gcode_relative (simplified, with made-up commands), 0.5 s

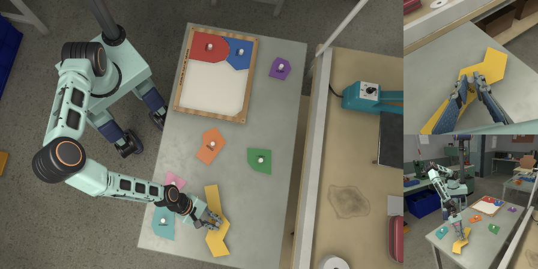R 699 -2 43, 68 24 -70, 33 -94 0, 17. Camera 570 21 1164, -15 13 -98, 63 78 1

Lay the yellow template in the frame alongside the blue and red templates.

G91 G1 X-62.5 Y68.7 Z37.5 A-0.3 B-0.2 C10.7 S0.0
